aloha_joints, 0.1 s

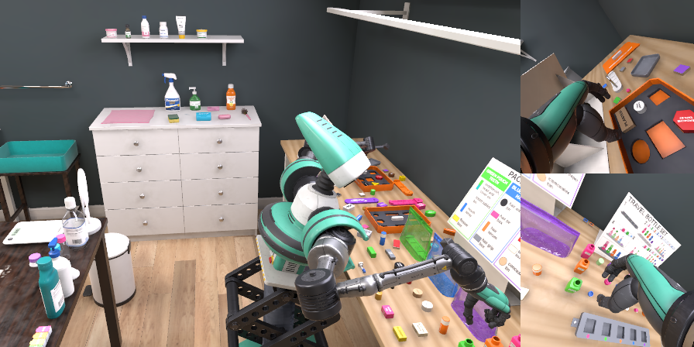R joints 90 122 -54 118 103 -69 9, 387 -503 201, -1 1 -100, 99 -14 -1, 35, tips 15 21 124, 24 72 126, 6 72 126, -10 40 66, -21 40 59. L joints 128 75 -118 62 45 -76 83, 518 758 95, -2 28 -96, -4 -96 -28, 69, tips 15 -4 125, 24 -88 126, 7 -88 126, -10 -42 59, -22 -41 54. Torso joints 128. Base. Camera -267 -1211 953, 11 90 -42, 99 -12 2
[2.227, 1.303, -2.066, 1.086, 0.794, -1.318, 1.446, 0.72, 0.015, -0.004, 0.125, 0.024, -0.088, 0.126, 0.007, -0.088, 0.126, -0.010, -0.042, 0.059, -0.022, -0.041, 0.054, 1.580, 2.127, -0.950, 2.055, 1.793, -1.198, 0.161, 0.37, 0.015, 0.021, 0.124, 0.024, 0.072, 0.126, 0.006, 0.072, 0.126, -0.010, 0.040, 0.066, -0.021, 0.040, 0.059, 0.128, 0.000, 0.000, 0.000]

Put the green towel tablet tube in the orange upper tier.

[2.299, 1.425, -2.021, 1.285, 0.795, -1.296, 1.224, 0.70, 0.015, -0.006, 0.125, 0.024, -0.087, 0.126, 0.007, -0.088, 0.126, -0.010, -0.041, 0.063, -0.022, -0.040, 0.057, 1.579, 2.127, -0.951, 2.056, 1.793, -1.198, 0.161, 0.36, 0.015, 0.022, 0.124, 0.024, 0.072, 0.126, 0.006, 0.072, 0.125, -0.010, 0.040, 0.066, -0.022, 0.040, 0.060, 0.128, 0.000, 0.000, 0.000]
